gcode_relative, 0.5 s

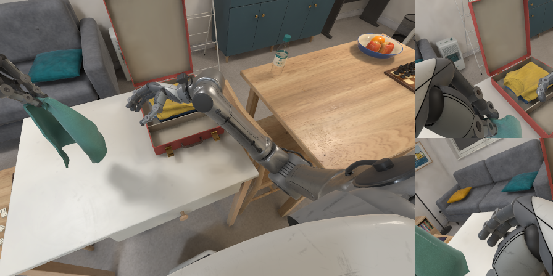R 589 -13 242, -18 86 -48, 98 21 0, 60, tips 12 13 134, 25 89 135, 7 88 135, -11 89 131. L 588 178 372, -11 -41 -91, -96 26 0, 0, tips 17 -40 135, 27 -55 136, 6 -57 135, -11 -51 131. Base. Head -24 53. Camera 123 -29 679, 54 -25 -80, -41 -91 0

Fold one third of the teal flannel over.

G4 P0
